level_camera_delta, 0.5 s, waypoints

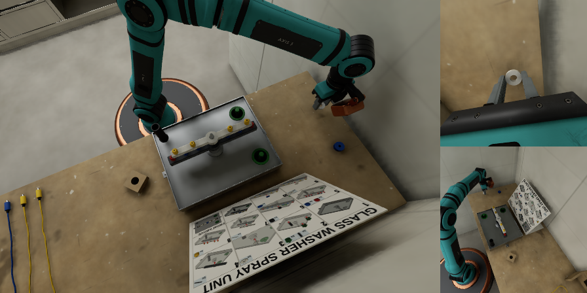R 330 669 413, 0 100 0, 92 0 40, 33. Camera 712, -5 93 36, 100 6 0

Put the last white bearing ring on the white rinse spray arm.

R426453467500500500468
